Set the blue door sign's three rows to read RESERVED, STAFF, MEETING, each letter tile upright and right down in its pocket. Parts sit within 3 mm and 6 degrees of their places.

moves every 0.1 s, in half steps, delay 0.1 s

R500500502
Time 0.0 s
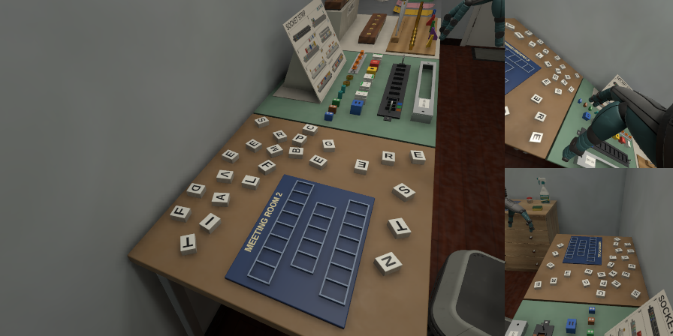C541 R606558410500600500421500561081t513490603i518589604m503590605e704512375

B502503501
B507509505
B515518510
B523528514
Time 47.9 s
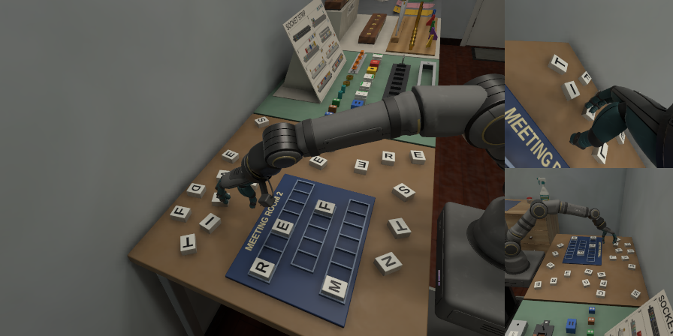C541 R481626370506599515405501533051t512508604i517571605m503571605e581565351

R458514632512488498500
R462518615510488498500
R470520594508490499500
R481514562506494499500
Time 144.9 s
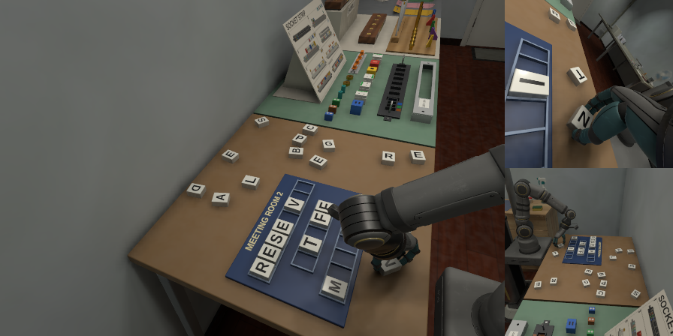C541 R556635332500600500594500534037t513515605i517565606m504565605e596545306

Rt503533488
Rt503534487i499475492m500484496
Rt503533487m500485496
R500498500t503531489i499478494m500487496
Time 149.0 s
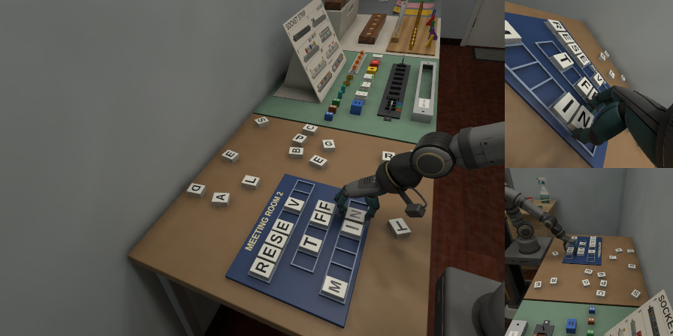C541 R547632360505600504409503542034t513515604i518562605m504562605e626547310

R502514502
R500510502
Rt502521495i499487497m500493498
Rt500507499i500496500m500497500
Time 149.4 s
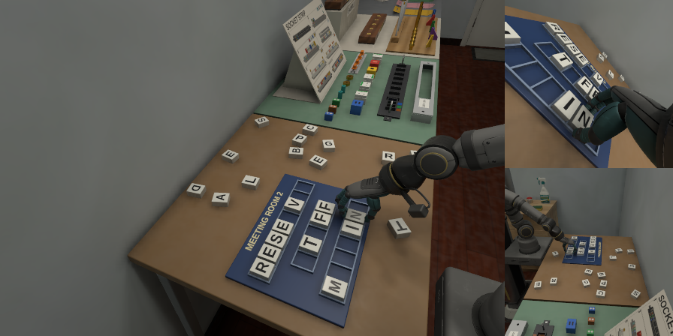C541 R547634361500600502409500542034t513516604i518562605m504562605e627548312

R500506500t500499500i500501500m500501500
R500502500t500499500i500501500m500502500
R500500500t500499500i500502500m500503500
R500498500t500498500i500502500m500503501
Rt500495500i500505500m500505501
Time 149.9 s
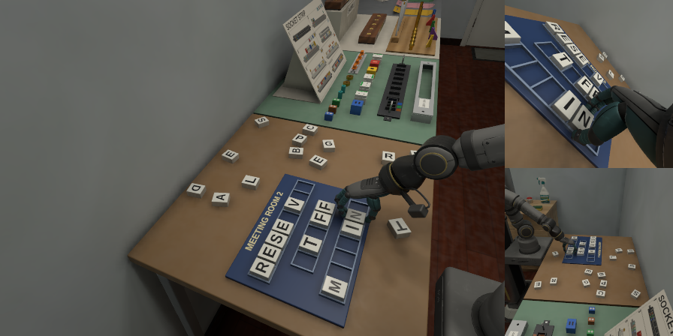C541 R547634361501600501409500542039t513513604i518565605m504565605e627548312

Rt500496500m500503500
Rt500498500i500502500
hold
R500498502t500498500i500502500m500503500
R500488502i500503500
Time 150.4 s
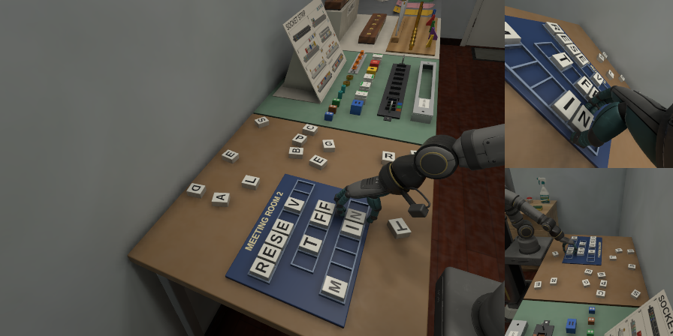C541 R548634361501600501409500542046t513509604i518568605m504568605e628548312

R500474502500502500500
R509462507500508500500
R525458516500518500500
R557468540500542500500
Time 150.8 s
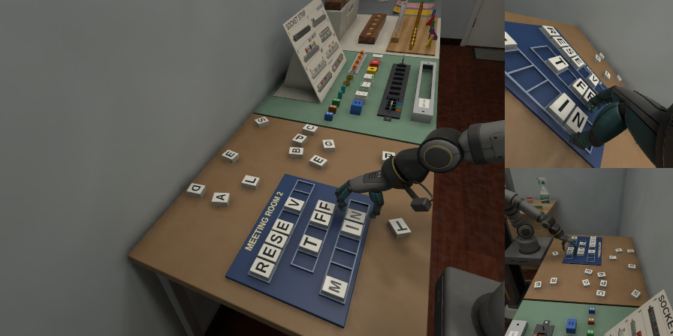C541 R549629361501600501411500545051t513508604i518571605m504571605e629549310

R585482563498566500500
R601494587498586500500
R603500601498594500500
R595502614500598500500
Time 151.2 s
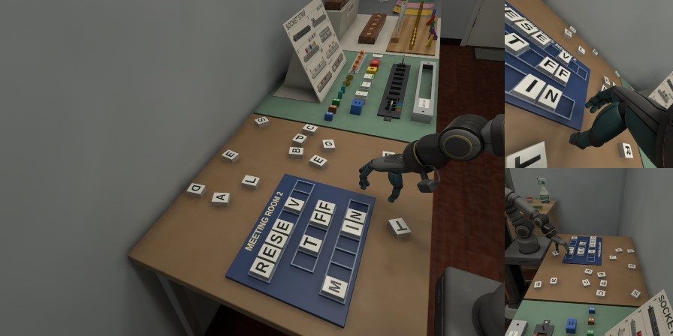C541 R563626373500600500436500577051t513508604i518571605m504571605e629548300

R584502622500600500500
R571508630500600500500
R560514634500596500500
R544522627502584500500
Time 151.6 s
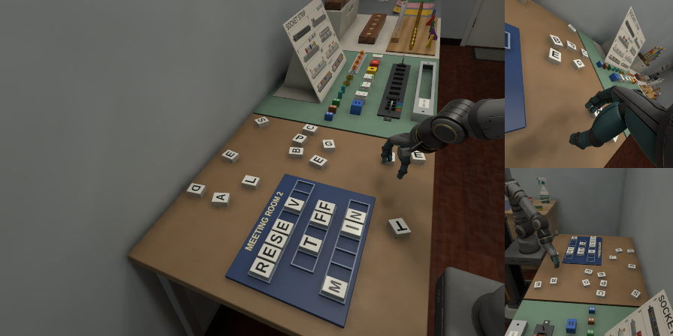C541 R578626394500600499491501600051t513508604i518571605m504571605e612545302

R529522609502570500500
R516516574502548500500
R507508545502528500500
R503504520
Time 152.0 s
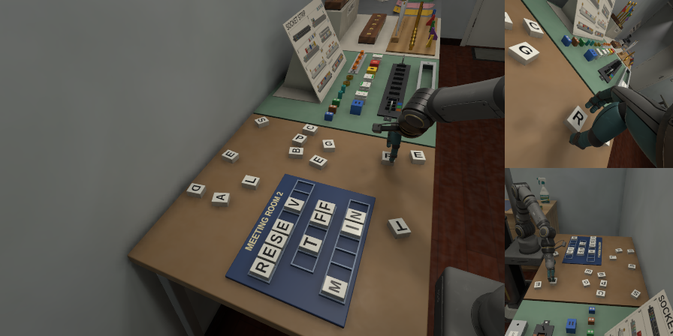C541 R584630411499600499531501595051t513508604i518571605m504571605e599546318

hold
hold
hold
R498510500
R498522502
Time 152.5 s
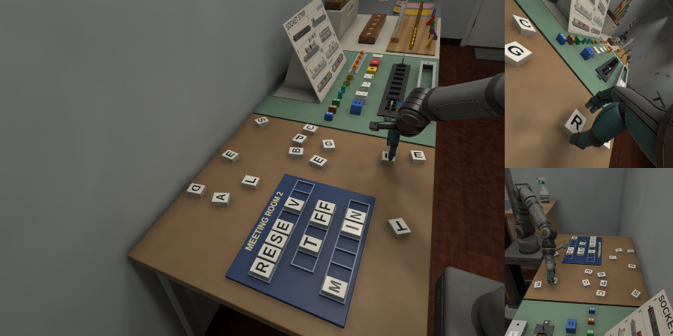C541 R584630413500600500533500594051t513508604i518571605m504571605e598547320

R498530502
R498528502t500503500i500497500m500497500
R500518500t500509500i500492500m500492500
R500510500t500512500i500488500m500488500
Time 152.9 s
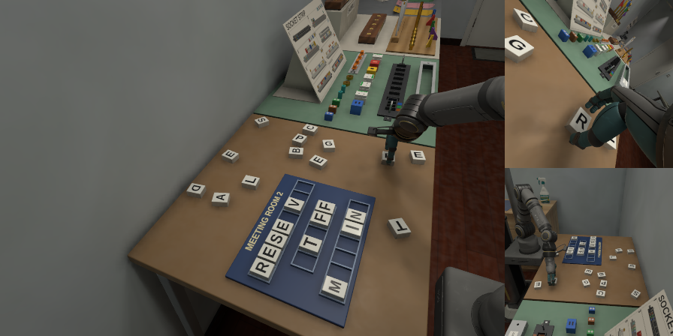C541 R584634413500600500533500594050t513508604i518571605m504571605e596548322

Rt500505500i500498500m500499500
Rt501515497i499492498m500497499
Rt502528491i499484495m500493497
Rt503534487i499478493m500488496
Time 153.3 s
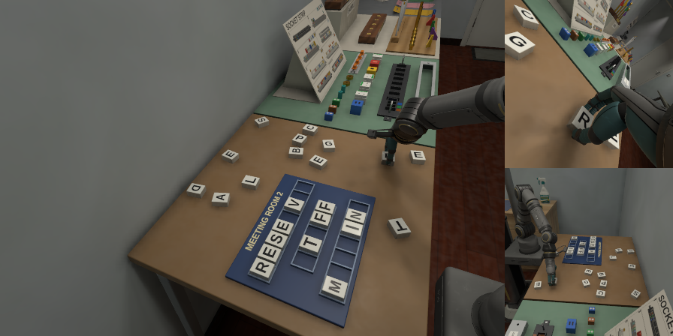C541 R584635413500600500533500594037t513515605i518564605m504565605e596548323

Rt503532488i500478494
Rt503533487i500476493m500486496
hold
R498498500t503532488
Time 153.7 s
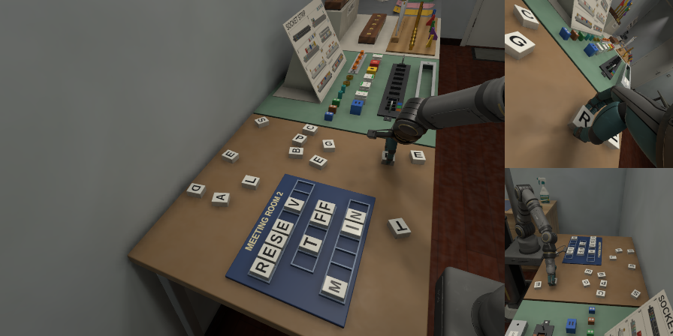C541 R584635413500600500533500594034t513518604i518564605m503564605e596548323

R498486500t503531489i499477494m500487497
R498474500t502530489i499479494m500488497
R491462493500496498500t502528490i499480495m500489497
R477456485498488498500t502526491i499481495
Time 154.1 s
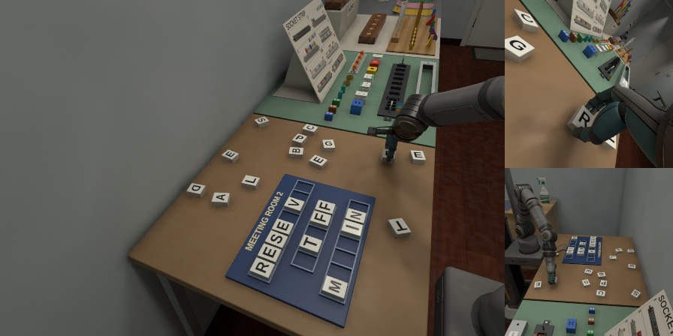C541 R584633413500600500533500594034t513517604i518563605m503564605e596548322

R448456466498470498500t502525492i500482496m501490497
R419462446498454498500t502525493i500483496
R393476428497440496500
R382486420495434497500
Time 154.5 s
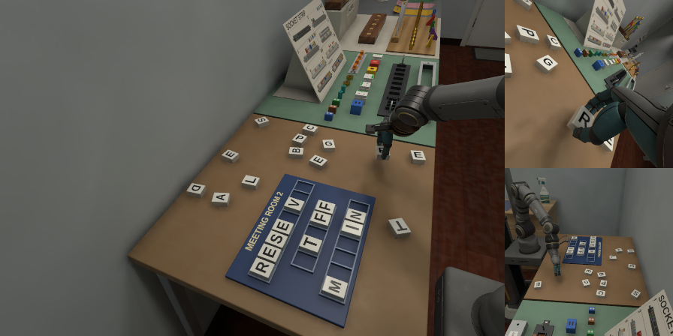C541 R574625406501600499514501599034t513517604i518563605m504564605e600546316

R380494418495430495500
R380496418497430496500
R378500418497430496500t502527492i499482496
R378500418497430496500
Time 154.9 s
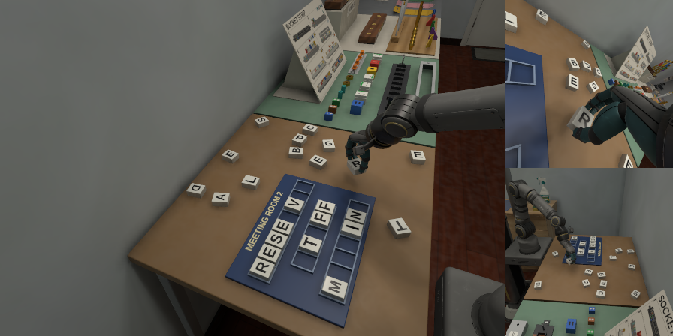C541 R552624392505600499472503596034t513516604i518563605m504563605e602545310

R377502416497430494500
R379500416499430494500
R380500418499430496500
R384502421499432496500
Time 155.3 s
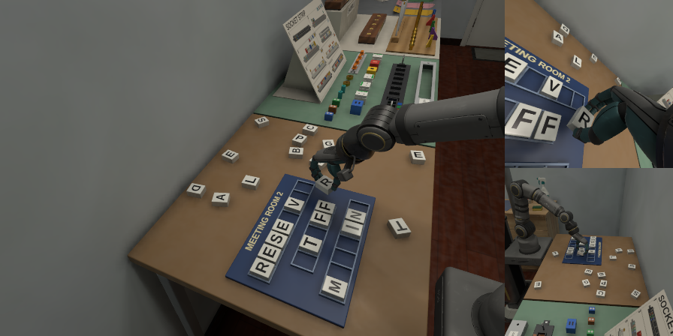C541 R531624377509600501434505575034t513516604i517563605m504563605e600545310

R396510431500440498500
R414518443500452498500
R443524462500468498500
R468524477500482500500
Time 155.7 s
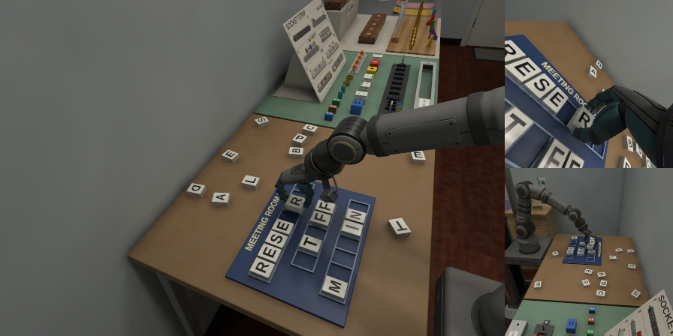C541 R513626365510599504412507548034t513516604i517563605m504563605e594546313

R487520492500492500500
R496514499
hold
hold
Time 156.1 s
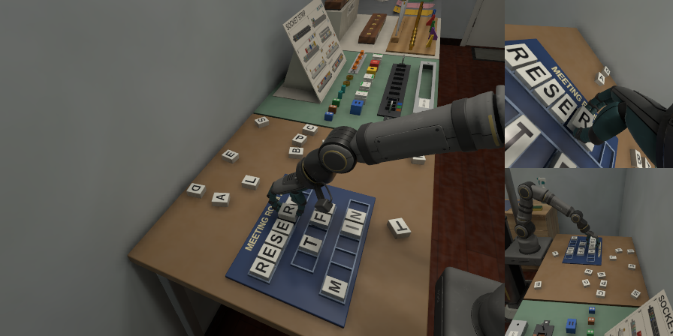C541 R510630363510599505410507543034t513516604i517563605m504563605e591547315

hold
R500508500
R500514500
R496516499
R492510499498500502500
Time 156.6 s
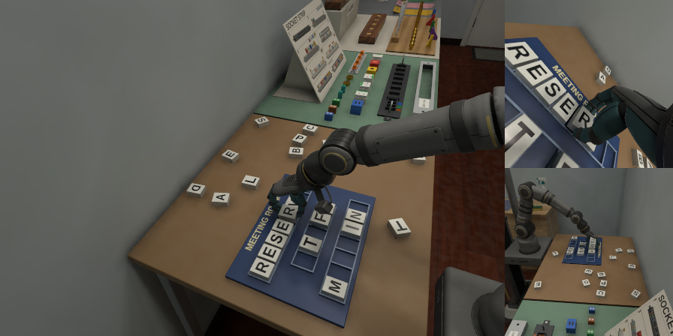C541 R510631363510599505410507543034t513516604i517563605m504563605e590548315

R494506499495500509500
R500506502492502513500i500483496m500491498
R504510501492500515500
R505514503494500513500
